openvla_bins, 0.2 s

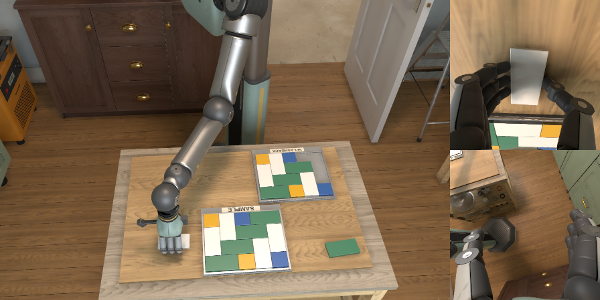R -470 -699 1598, -9 98 20, -99 -12 12, 126, tips 0 -75 145, 23 74 147, 0 74 147, -23 74 147. L -165 288 1340, 0 67 74, -2 -74 67, 48, tips 0 36 145, 23 -30 146, 0 -30 146, -23 -29 147. Base. Camera 2063, 0 -66 -75

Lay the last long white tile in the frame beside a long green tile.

128 128 128 128 128 128 255 128 128 128 128 128 128 128 128 128 128 128 128 128 126 125 128 128 128 63 128 121 127 128 131 127 128 132 127 128 131 127 128 128 128
